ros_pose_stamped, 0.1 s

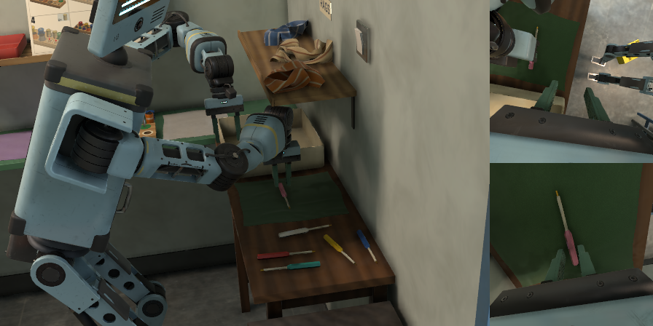R 521 102 42, 0 0 -100, -100 -1 0, 25. L 376 163 180, 1 -31 -95, -100 -1 -1, 51. Base. Camera 254 -1623 994, 8 89 -45, 99 -13 -8
right_pose: {position: {x: 0.5212, y: 0.1021, z: 0.0421}, orientation: {x: -0.711, y: 0.704, z: -0.001, w: 0.001}}
right_gripper: {position: 0.0250}
left_pose: {position: {x: 0.3760, y: 0.1629, z: 0.1803}, orientation: {x: 0.700, y: -0.696, z: 0.114, w: 0.109}}
left_gripper: {position: 0.0511}
base: {forward: 0.0000, left: 0.0000, turn_left: 0.000}

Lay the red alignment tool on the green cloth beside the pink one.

right_pose: {position: {x: 0.5181, y: 0.0931, z: 0.0471}, orientation: {x: -0.723, y: 0.691, z: -0.001, w: 0.001}}
left_pose: {position: {x: 0.3760, y: 0.1630, z: 0.1802}, orientation: {x: 0.700, y: -0.696, z: 0.114, w: 0.109}}
base: {forward: 0.0000, left: 0.0000, turn_left: 0.001}
